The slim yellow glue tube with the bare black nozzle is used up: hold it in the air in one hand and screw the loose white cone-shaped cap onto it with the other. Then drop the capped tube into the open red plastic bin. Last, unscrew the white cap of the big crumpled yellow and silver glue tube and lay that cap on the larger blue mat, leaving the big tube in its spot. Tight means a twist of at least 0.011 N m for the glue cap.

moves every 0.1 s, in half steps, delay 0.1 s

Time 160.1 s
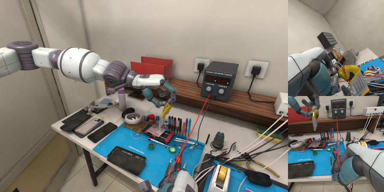C528 R508620323461581543574500567000t520547654i532560654m506560653e514522182 L520577379560578483425563521000t524455633i527432635m509445579e359537429

R498508501501502502500
R499504498
hold
hold
hold
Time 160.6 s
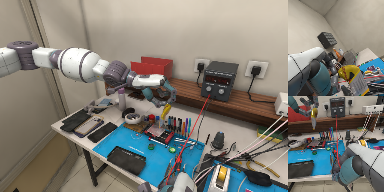C528 R508622323461581544575501566000t520547654i532560654m506560653e514523182 L520577379560578483425563521000t524455633i527432635m509445579e359537429

R502500499498498496500t503520493i497490496m500500499
R504502500495496494500t502502497i498506500m499513501
R507502501491494491500t501482500i500526501m499529503
R511502499490492487500t502475500i499531500m500524501
R511504499489490485500t501476501i499526500m500520500
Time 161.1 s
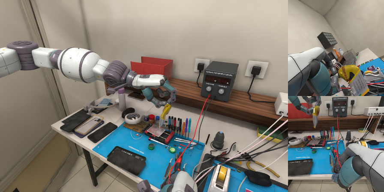C528 R509622323464585539573500569017t521540653i531575655m505580655e515523183 L520577379560578483425563521000t524455633i527432635m509445579e359537429

R511504499489490485500t500488500i498516498
R511504499487490486500t500496500i499510499
R511502499487490486500i500503500
R509502500487490486500i501498501
R510504502489492485500i501495501
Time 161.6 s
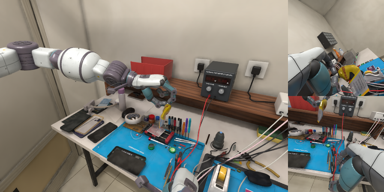C528 R512624322472592527566499575053t521522653i529598654m505593654e517521186 L520577379560578483425563521000t524455633i527432635m509445579e359537429

R511504499489492485500t500501500
R511504499487490486500
R511504499487490486500
R509504500488490488500
R507502501490492489500
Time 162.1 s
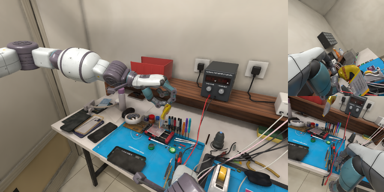C528 R516625322482597515560499580050t522523653i530593655m505593654e519523189 L520577380560578483425563521000t524455633i527432635m509445579e359537429

R504502500494496492500
hold
R502500499499498498500
hold
hold
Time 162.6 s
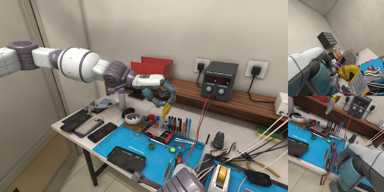C528 R517625322486599510557499582050t522523653i530593655m505593654e520525190 L520577379560578483425563521000t524455633i527432635m509445579e359537429

hold
hold
hold
hold
hold
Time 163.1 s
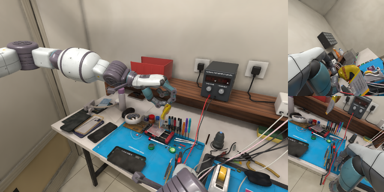C528 R517625322486599510557499582050t522523653i530593655m505593654e520525190 L520577380560578483425563521000t524455633i527432635m509445579e359537429

R501486502t500503500i500496500m500497500
R502468504500502500500t500504500i500494500m500495500
R506440508499506503500t500504500i500494500
R509420514497512503500t500504500i500495500m500495500
R512406521496524506500t500504500
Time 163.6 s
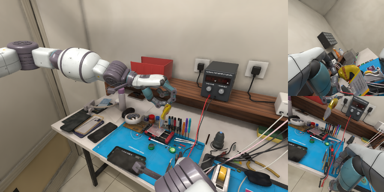C528 R518617323486598510559500581041t522526653i530587655m505588654e519522189 L520577379560578483425563521000t524455633i527432635m509445579e359537429

R513402527493536510500t499500500m501500500
R514402535492546512500t500504499i500497499m500499499
R514404540491550513500t500501500i500500499m500499500
R512414541490548511500i500499500m500499500
R512424541490544511500t500504500i500498500m500499500e552652599
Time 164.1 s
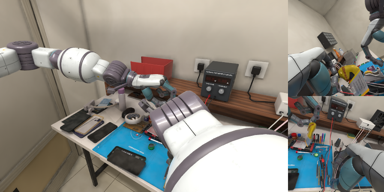C528 R521592331480597511583511554034t522530653i530584654m506586654e523531193 L520577379560578483425563521000t524455633i527432635m509445579e359537429

R512432541490542511500t501509498i500494499m500497499e548642623
R511430543491542509500t499500500i500502500m500500501
R508432547489542510500t500497501m500501501
R506444541491534509500
R503458534492526506500e519520599
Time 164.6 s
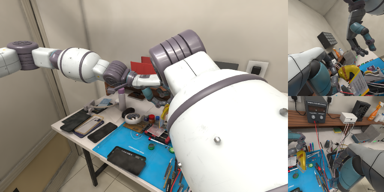C528 R523574341474596513595523519033t521532653i530584654m506585655e534562222 L520577379560578483425563521000t524455633i527432635m509445579e359537429

R502468528493520503500e517482565
R503468525495520503500e517452545 L499498498
R503470525495520504500e515434528
R504470527497520503500e513430527
R503472530498522505500e510430531
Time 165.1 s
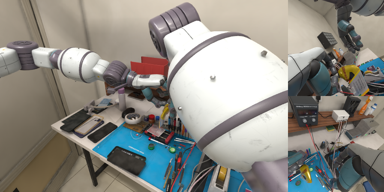C528 R524566348473595514596528500034t522531654i530585654m506586655e538557239 L520577380560578483425563521000t524455633i527432635m509445579e359537429

R498474529496522506500e508430532
R498472529496522506500e505428531
R498474534496524506500e503432536
R493478543496528506500e501432550
R491482546494530507500e500434553
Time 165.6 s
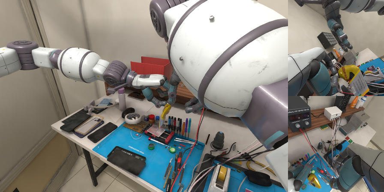C528 R524559356470594517592533479034t522531654i530585654m506586655e540539247 L520577379560578483425563521000t524455633i527432635m509445579e359537429

R491486537495526504500e499452545
R493492523497516503500e498472529 Le500500500
R495500509e499488512
R501500502500502500500
hold
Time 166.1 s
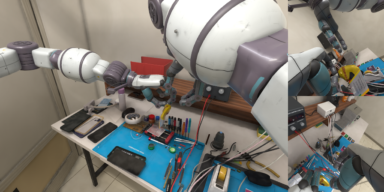C528 R522557363470594519587535464034t522531654i530585654m506586655e540528257 L520577380560578483425563521000t524455633i527432635m509445579e359537429

R500500500
hold
hold
R498508501
R495518503e499494494
R491530504e499488489
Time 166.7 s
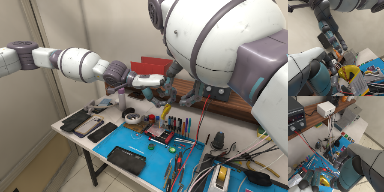C528 R522558363470594519587535464034t522531654i530585654m506586655e540528257 L520577379560578483425563521000t524455633i527432635m509445579e359537429

R491536504e498484492
R490540507500498500500e498486496
R490540507e499494498
R491538504e501506497
R491534504
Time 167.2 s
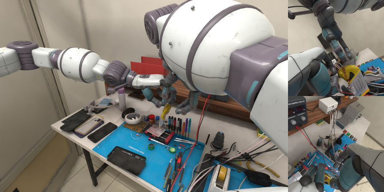C528 R519568365470594518587535465034t522531654i530585654m506586655e540525256 L520577379560578483425563521000t524455633i527432635m509445579e359537429

R492528506
R490526507
R491526504
R493524503
R495522504
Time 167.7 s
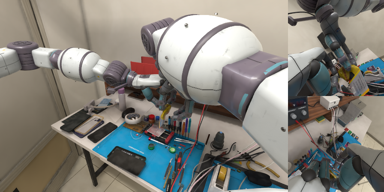C528 R517575366470594518587535465034t522531654i530585654m506586655e540528257 L520577380560578483425563521000t524455633i527432635m509445579e359537429

R495514504
R496508502
hold
Rt500500499
hold
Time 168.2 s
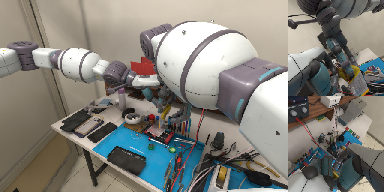C528 R516577367470594518587535465034t522531654i530585654m506586655e540529258 L520577380560578483425563521000t523455633i527432635m509445579e359537429

hold
Rt499500500m500499500
Rt500499500i500497500m500495499
Ri500496500m500494499
Ri500496500m500495500
Ri500496500m500496500
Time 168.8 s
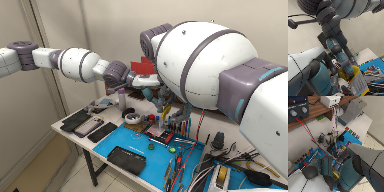C528 R516577367470594519587535465032t521529653i530583654m506581654e540529258 L520577380560578483425563521000t524455633i527432635m509445579e359537429

Ri500496500m500496500
Ri500496500m500495500
Ri500496500m500495500
Ri500496500m500495500
Ri500496500m500495500
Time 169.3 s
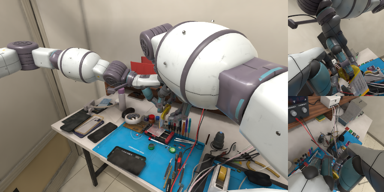C528 R516577367470594519587535465026t521529653i530577654m506575654e540529258 L520577380560578483425563521000t524455633i527432635m509445579e359537429

Ri500495500m500495500
Ri500495500m500495500
Ri500495500m500495500
Ri500495500m500496500
Ri500495500
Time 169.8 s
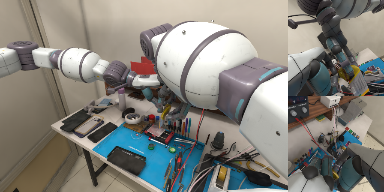C528 R516577367470594519587535465019t521529653i530570655m506567655e540529258 L520577380560578483425563521000t524455633i527432635m509445579e359537429

Rt500505500i500499499
Rt500509499i500497498m500499499
Rt500508499
Ri500495498m500498499
Ri499494499
